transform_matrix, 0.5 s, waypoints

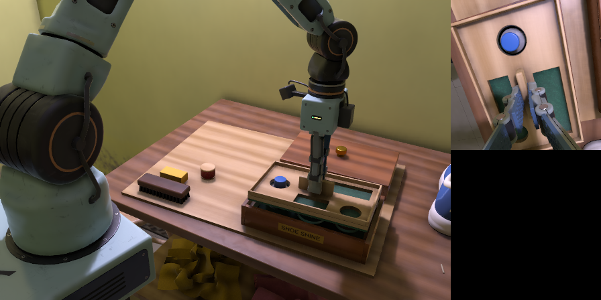R 485 -118 104, -4 -5 -100, 96 29 -5, 9. Base. Camera -156 -484 592, 62 60 -50, 69 -72 0
matrix: -0.289 0.956 -0.041 0.485 0.957 0.287 -0.048 -0.118 -0.034 -0.053 -0.998 0.104; gripper: 0.009
base: 0.000 0.000 0.000

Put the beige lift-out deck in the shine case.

matrix: -0.291 0.957 -0.017 0.485 0.957 0.291 -0.020 -0.118 -0.014 -0.022 -1.000 0.088; gripper: 0.000
